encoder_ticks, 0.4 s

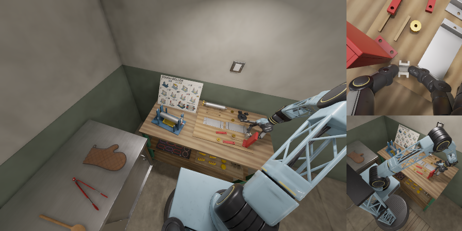R joints 35 56 9 89 8 55 -61, 661 -249 923, -17 35 -92, 89 45 1, 17, tips 0 -23 176, 30 124 157, 0 18 179, -30 125 157. Torso joints 632. Base. Head 17 52. Camera 12 248 1775, 59 17 -79, 29 -96 1
2451,2683,2151,3056,2137,2679,1349,17,0,-23,176,30,124,157,0,18,179,-30,125,157,632,0,0,2048,2237,2635

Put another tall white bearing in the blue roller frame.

2452,2679,2151,3055,2137,2684,1349,1,0,-15,173,30,112,167,0,6,174,-30,112,167,632,0,0,2048,2235,2635
